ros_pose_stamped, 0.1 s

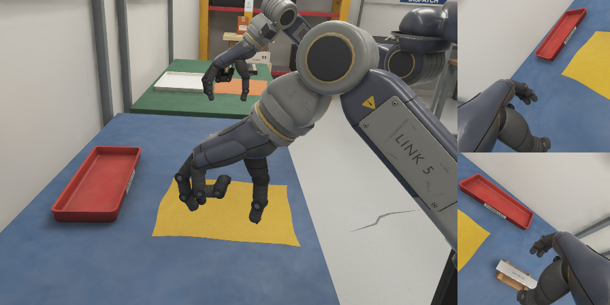R 519 -234 1037, 0 0 -100, 100 1 0, 67, tips 15 5 124, 24 86 126, 6 89 125, -10 40 66, -21 39 60. L 498 254 1018, 0 0 -100, -95 32 0, 67, tips 15 -5 124, 24 -86 126, 6 -89 125, -10 -40 66, -21 -39 60. Base. Camera 490 661 1279, 2 -91 -41, -100 -4 5
right_pose: {position: {x: 0.5187, y: -0.2341, z: 1.0367}, orientation: {x: -0.704, y: -0.710, z: 0.002, w: 0.001}}
right_gripper: {position: 0.0674}
right_thumb: {thumb_x: 0.0152, thumb_y: 0.0050, thumb_z: 0.1243}
right_index: {index_x: 0.0240, index_y: 0.0857, index_z: 0.1256}
right_middle: {middle_x: 0.0060, middle_y: 0.0891, middle_z: 0.1254}
right_ring: {ring_x: -0.0098, ring_y: 0.0402, ring_z: 0.0663}
right_little: {little_x: -0.0215, little_y: 0.0386, little_z: 0.0599}
left_pose: {position: {x: 0.4982, y: 0.2541, z: 1.0180}, orientation: {x: -0.582, y: 0.813, z: 0.000, w: 0.001}}
left_gripper: {position: 0.0674}
left_thumb: {thumb_x: 0.0152, thumb_y: -0.0050, thumb_z: 0.1243}
left_index: {index_x: 0.0238, index_y: -0.0857, index_z: 0.1256}
left_middle: {middle_x: 0.0059, middle_y: -0.0890, middle_z: 0.1253}
left_ring: {ring_x: -0.0097, ring_y: -0.0402, ring_z: 0.0662}
left_little: {little_x: -0.0215, little_y: -0.0386, little_z: 0.0598}
base: {forward: 0.0000, left: 0.0000, turn_left: 0.000}

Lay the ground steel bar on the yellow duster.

right_pose: {position: {x: 0.5124, y: -0.2646, z: 1.0032}, orientation: {x: -0.701, y: -0.714, z: 0.002, w: 0.001}}
right_gripper: {position: 0.0494}
right_thumb: {thumb_x: 0.0152, thumb_y: 0.0160, thumb_z: 0.1243}
right_index: {index_x: 0.0239, index_y: 0.0817, index_z: 0.1256}
right_middle: {middle_x: 0.0060, middle_y: 0.0771, middle_z: 0.1254}
right_ring: {ring_x: -0.0098, ring_y: 0.0403, ring_z: 0.0662}
right_little: {little_x: -0.0213, little_y: 0.0386, little_z: 0.0598}
left_pose: {position: {x: 0.4757, y: 0.2289, z: 0.9785}, orientation: {x: -0.512, y: 0.859, z: -0.002, w: -0.003}}
left_gripper: {position: 0.0458}
left_thumb: {thumb_x: 0.0152, thumb_y: -0.0180, thumb_z: 0.1243}
left_index: {index_x: 0.0238, index_y: -0.0747, index_z: 0.1256}
left_middle: {middle_x: 0.0059, middle_y: -0.0770, middle_z: 0.1253}
left_ring: {ring_x: -0.0097, ring_y: -0.0403, ring_z: 0.0660}
left_little: {little_x: -0.0213, little_y: -0.0386, little_z: 0.0597}
base: {forward: 0.0000, left: -0.0001, turn_left: 0.000}
